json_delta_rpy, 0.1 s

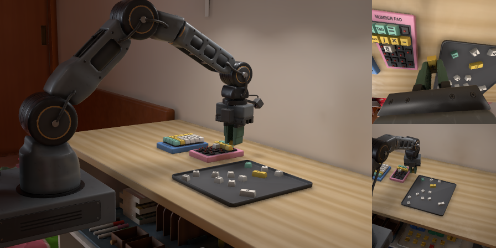R 583 -45 75, 0 -1 -100, 30 -95 1, 17. Base. Camera -307 -1103 407, 55 81 -21, 83 -56 2

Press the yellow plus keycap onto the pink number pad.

{"arm": {"position": {"x": 0.0, "y": 17.0, "z": -3.3}, "rotation": {"roll": 0.0, "pitch": 0.1, "yaw": -4.2}, "grip": 0.15}}
